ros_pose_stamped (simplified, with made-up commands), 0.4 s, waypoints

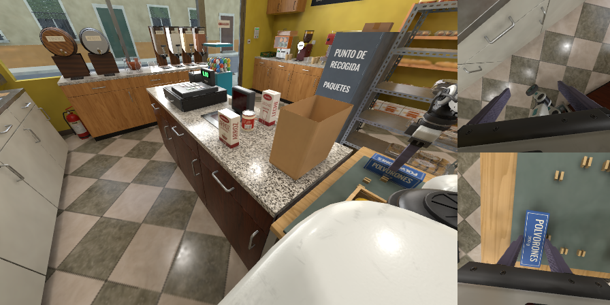R 53 -833 74, 1 0 -100, 7 100 0, 57. L 217 466 93, 0 0 -100, 87 -50 0, 128. Base. Head -40 38. Camera 136 -55 473, 60 -51 -62, -64 -77 0
right_pose: {position: {x: 0.0526, y: -0.8331, z: 0.0739}, orientation: {x: 0.037, y: 0.999, z: 0.000, w: 0.003}}
right_gripper: {position: 0.0572}
left_pose: {position: {x: 0.2170, y: 0.4661, z: 0.0931}, orientation: {x: 0.865, y: 0.501, z: -0.001, w: 0.001}}
left_gripper: {position: 0.1280}
base: {forward: 0.0000, left: 0.0000, turn_left: 0.000}
head: {pan: -0.698, tilt: 0.664}

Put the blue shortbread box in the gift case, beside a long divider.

right_pose: {position: {x: 0.0526, y: -0.8331, z: 0.0969}, orientation: {x: 0.037, y: 0.999, z: 0.000, w: 0.003}}
right_gripper: {position: 0.0523}
left_pose: {position: {x: 0.2170, y: 0.4660, z: 0.0932}, orientation: {x: 0.865, y: 0.501, z: -0.001, w: 0.001}}
base: {forward: -0.0002, left: 0.0000, turn_left: 0.000}
